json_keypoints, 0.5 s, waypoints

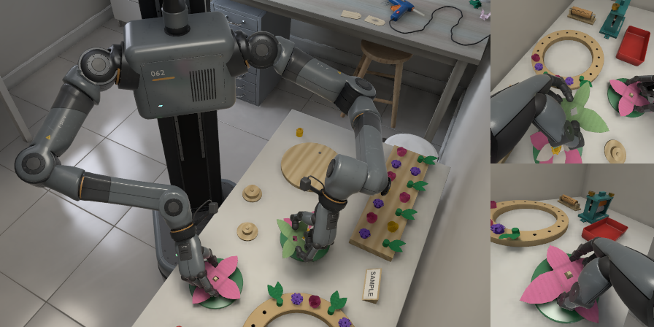R 568 -10 26, 11 41 -91, 97 -26 0, 42, tips 17 8 124, 27 88 125, 6 44 70, -13 41 62. L 558 203 132, -36 -50 -79, -89 -6 45, 22, tips 17 -20 108, 26 -73 108, 6 -44 67, -13 -42 60. Base. Camera 1092 -35 1069, -64 13 -75, 20 98 0
{"right": {"points": [554.5, -58.5, 135.0, 537.6, -1.4, 26.3, 597.4, -17.7, 26.1], "thumb": [16.8, 7.5, 123.5], "index": [27.3, 88.2, 125.3], "middle": [5.6, 43.7, 70.0], "ring": [-13.3, 40.8, 61.9]}, "left": {"points": [601.8, 262.7, 226.4, 539.5, 201.8, 141.2, 577.2, 204.5, 122.1], "thumb": [17.5, -19.6, 107.6], "index": [26.4, -72.9, 108.3], "middle": [5.6, -43.9, 67.4], "ring": [-13.4, -41.7, 59.9]}, "base": [0.0, 0.0, 0.000]}

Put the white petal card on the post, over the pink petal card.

{"right": {"points": [535.5, -55.3, 131.6, 533.6, 2.9, 22.9, 584.3, -24.0, 22.7], "thumb": [17.0, 9.6, 123.6], "index": [27.3, 85.3, 125.3], "middle": [5.6, 43.7, 69.5], "ring": [-13.2, 40.7, 61.6]}, "left": {"points": [601.9, 262.4, 226.0, 541.0, 201.6, 140.1, 575.9, 204.1, 122.5], "thumb": [18.0, -21.8, 107.2], "index": [26.5, -71.4, 107.8], "middle": [5.6, -44.0, 67.3], "ring": [-13.2, -40.9, 60.5]}, "base": [-0.2, 0.0, 0.000]}
